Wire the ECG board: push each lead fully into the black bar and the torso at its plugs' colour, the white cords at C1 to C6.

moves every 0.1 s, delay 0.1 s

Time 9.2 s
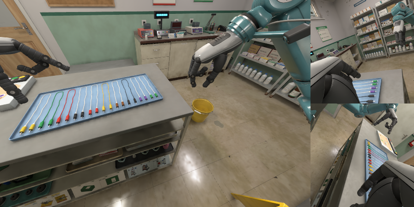C543 R537540322500600501400500503010t515528625i515564625m506544574e602538288 L433530311551586497442532425072t515512623i516394624m506456574e369551253 E500543

L542505510505520502500e518501540
L544508509506522506500e522497542
L545508506507522509500e525490542
L544507503508521511500e526486539
L542506500508520512500e526482535
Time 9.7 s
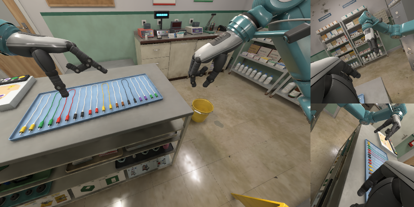C543 R537540321500600501400500503010t515528625i515564625m506544574e602538288 L456533314540591487416531456072t515512623i516394624m506456574e380549274 E500543

L539506498508519513500e525479530
L535505497508517513500e524478525
L530505497508515512500e522478520
L525505497508512511500e519480516
L519505497506510510500e517482513
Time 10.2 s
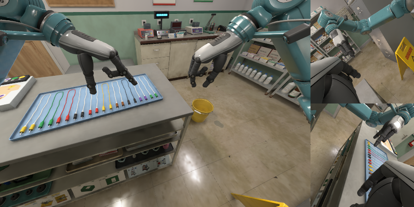C543 R537541322500600501400500503010t515528625i515564625m506544574e602538288 L474537313514599493401513489072t515512623i516394624m506456574e394538289 E500543

L515504497505509509500e515484510
L511502498504507507500e512488507
L507501498503504505500e508491504
L504501499e503494501
L502501500501501501500
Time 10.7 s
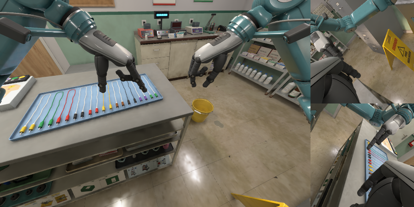C543 R537540322500600501400500503010t515528625i515564625m506544574e602538288 L480538312500600500400500502072t515512623i516394624m506456574e401531294 E500543

hold
hold
L500501500
R501500500 L505504500t500495501i500504501
R501501500499499499500 L511509500t500493501i500507501
